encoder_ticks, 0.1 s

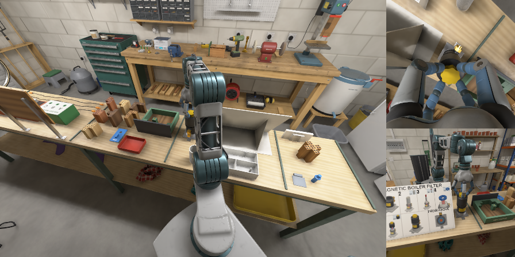R joints 31 -6 17 89 -1 75 -53, 563 -245 187, 0 0 -100, 87 49 0, 44, tips 0 -32 157, 32 0 157, 0 32 157, -32 0 157. Torso joints 588. Base. Camera 7 117 712, 59 -40 -71, -56 -83 0
2396,1975,2237,3060,2042,2898,1447,44,0,-32,157,32,0,157,0,32,157,-32,0,157,588,0,0,2048

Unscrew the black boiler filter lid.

2396,1975,2237,3060,2042,2898,1447,35,0,-25,155,23,0,154,0,22,154,-23,0,155,588,0,0,2048
